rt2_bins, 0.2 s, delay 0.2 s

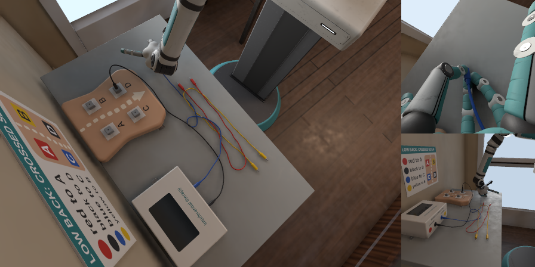R 457 -359 21, -34 -63 -70, 33 62 -72, 8, tips 0 -14 147, 113 -37 129, 7 8 148, -7 9 148, -112 -36 129. Base. Camera 828 105 804, -29 -10 -95, -64 76 11

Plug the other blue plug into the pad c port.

0 128 128 130 128 128 128 241 128 124 130 128 128 128 129 128 127 127 128 128 128 128 128 128 128 128
